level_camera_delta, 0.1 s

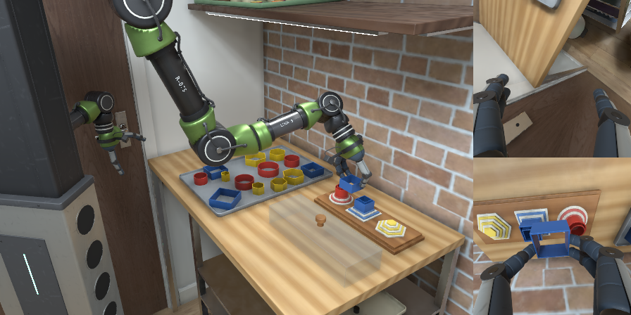R 324 564 1007, 23 96 14, -51 0 86, 45, tips 0 -31 145, 12 31 147, -12 31 147. L -416 582 1289, 38 80 46, -42 60 -68, 126, tips 0 75 145, 12 -74 147, -12 -74 147. Base. Camera 682, -2 43 90, 100 4 0

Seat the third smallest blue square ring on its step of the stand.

R532510472500501499485t500508499i500492498m500494499 B500500500
